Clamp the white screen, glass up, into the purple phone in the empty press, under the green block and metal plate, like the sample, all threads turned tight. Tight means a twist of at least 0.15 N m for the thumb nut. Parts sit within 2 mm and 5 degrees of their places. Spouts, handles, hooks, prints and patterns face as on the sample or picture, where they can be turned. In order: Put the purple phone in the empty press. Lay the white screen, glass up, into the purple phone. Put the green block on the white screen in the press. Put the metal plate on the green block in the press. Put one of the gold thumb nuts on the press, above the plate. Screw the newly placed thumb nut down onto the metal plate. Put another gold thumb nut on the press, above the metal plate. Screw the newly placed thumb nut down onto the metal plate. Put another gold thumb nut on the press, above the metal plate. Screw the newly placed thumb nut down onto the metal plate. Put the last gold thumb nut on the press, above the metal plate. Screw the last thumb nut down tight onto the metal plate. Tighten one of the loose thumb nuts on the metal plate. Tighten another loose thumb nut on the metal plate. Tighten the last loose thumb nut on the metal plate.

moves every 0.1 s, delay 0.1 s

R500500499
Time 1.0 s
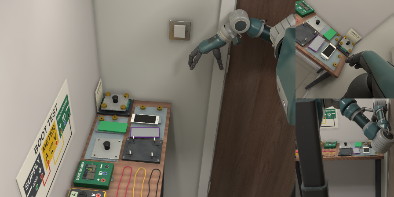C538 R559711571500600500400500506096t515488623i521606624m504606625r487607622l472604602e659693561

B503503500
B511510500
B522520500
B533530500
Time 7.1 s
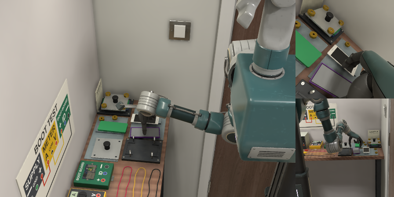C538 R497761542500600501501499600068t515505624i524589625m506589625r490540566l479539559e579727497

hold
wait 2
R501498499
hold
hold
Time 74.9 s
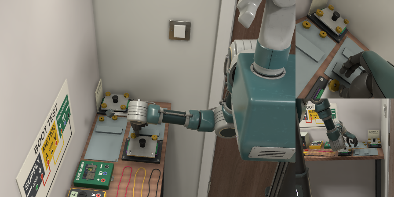C538 R489764534500600503507497600024t509531623i524570626m506570626r490540566l479539559e571725503

R482501506t505491502
R488501514t508496501
R497500518t508501501
R508500517t507505500e507497512
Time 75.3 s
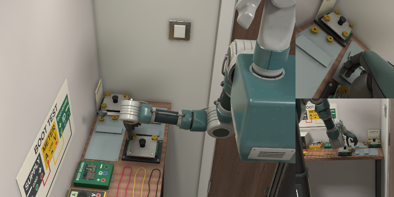C538 R483764537500600503507497600041t512515625i524570626m506570626r490540566l479539559e565725503

R516500512t504509499
R520500503t499512499
R520500495t494513499
R516501487t490508499
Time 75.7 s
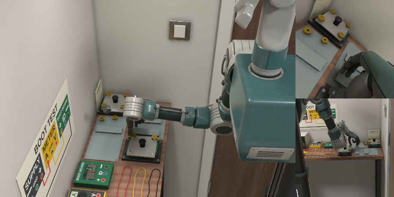C538 R487764540499600503508497600029t532526624i524570626m506570626r490540566l479539559e570725506

R510501482t485501500
R499501480t486492502
R490502483t483486503
R489502487t487480504
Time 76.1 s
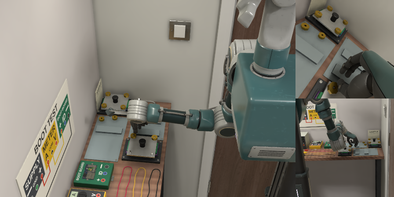C538 R489764536499600504508496600013t516542619i524570626m506570626r490540566l479539559e571725504

R493501490t493475505
R497501493t500476504
Rt504484503
Rt508501501
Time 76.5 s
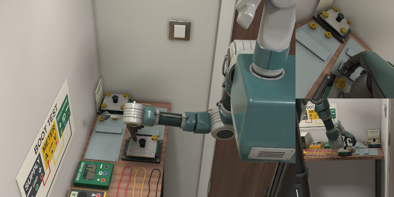C538 R486764532500600503507497600038t506517624i524570626m506570626r490540566l479539559e568726502

Rt508508500
hold
hold
R501499500t501502500
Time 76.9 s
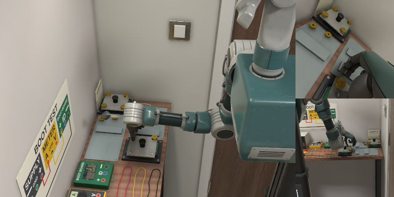C538 R486764532500600503507497600033t514522624i524570626m506570626r490540566l479539559e568726502

hold
hold
hold
R501496499
R500492500500499500500
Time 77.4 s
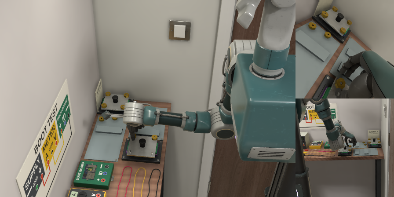C538 R486764532500600503507497600032t515524625i524570626m506570626r490540566l479539559e568726502

R495488504500497500500
R489488510501494501500
R480493518501490501500
R473500524501487501500e487491522
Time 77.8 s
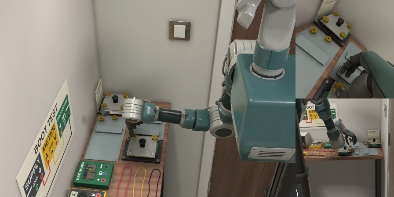C538 R484760534499600503503497600032t515524625i524570626m506570626r490540566l479539559e567725504

R467504529501485501500e484489525
R465505531502483502500e484488525
R464505532502482502500
R464505532502482502500
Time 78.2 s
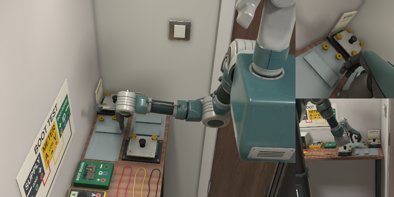C538 R469761548498600505479495598032t515524625i524570626m506570626r490540566l479539559e559720516

R465505531501483503500
R469504528501485503500
R475503523501487502500
R481504517501490502500
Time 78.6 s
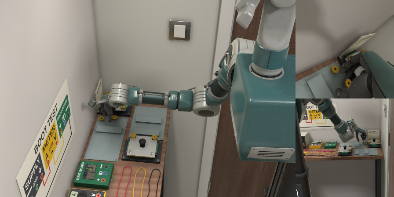C538 R457763560495600506460493591032t515524625i524570626m506570626r490540566l479539559e554716521

R489505510501494501500
R496506503
R500504500500499501500
hold
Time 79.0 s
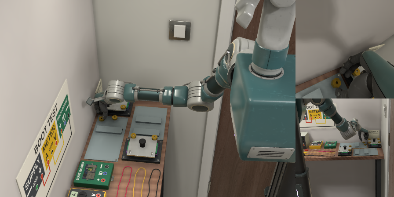C538 R452766566493600506451492587032t515524625i524570626m506570626r490540566l479539559e550713523

hold
hold
R500500499
R500502498499500499500
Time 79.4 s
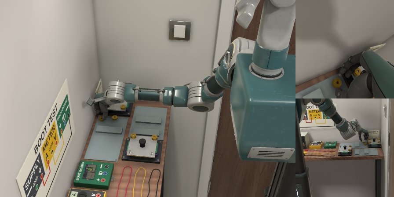C538 R452766566492600506451491587032t515524625i524570626m506570626r490540566l479539559e550713523

R500505498
R500509499
R501510499500501500500
R501509499
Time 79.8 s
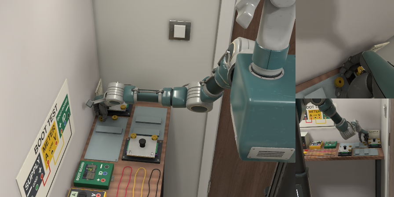C538 R451770566494600505451493587031t515524625i524570626m506570626r490540566l479539559e548713522

R501506499500500500500
R501504499
R501502499
Rm501500500
